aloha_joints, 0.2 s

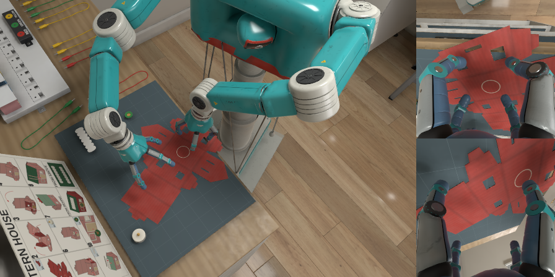R joints 75 22 -61 48 101 -79 -73, 565 -53 85, -14 45 -88, -26 84 47, 126, tips 0 -73 123, 72 0 123, 0 72 123, -72 0 123. L joints 102 23 -106 99 92 -51 28, 403 -3 55, 9 -11 -99, -40 91 -14, 78, tips 0 46 123, 45 0 123, 0 -46 123, -46 0 123. Torso joints 469. Base. Camera 848 268 1017, -42 -21 -88, -51 86 4
[1.780, 0.409, -1.849, 1.724, 1.604, -0.887, 0.491, 0.62, 0.000, 0.046, 0.123, 0.045, 0.000, 0.123, 0.000, -0.046, 0.123, -0.046, 0.000, 0.123, 1.313, 0.389, -1.070, 0.830, 1.755, -1.378, -1.281, 1.00, 0.000, -0.073, 0.123, 0.072, 0.000, 0.123, 0.000, 0.072, 0.123, -0.072, 0.000, 0.123, 0.469, 0.000, 0.000, 0.000]

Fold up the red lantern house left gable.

[1.740, 0.660, -1.866, 1.987, 1.413, -0.701, 0.472, 0.62, 0.000, 0.046, 0.123, 0.046, 0.000, 0.123, 0.000, -0.045, 0.123, -0.045, 0.000, 0.123, 1.314, 0.348, -1.074, 0.810, 1.741, -1.358, -1.268, 1.00, 0.000, -0.073, 0.123, 0.072, 0.000, 0.123, 0.000, 0.072, 0.123, -0.072, 0.000, 0.123, 0.469, 0.000, 0.000, 0.000]
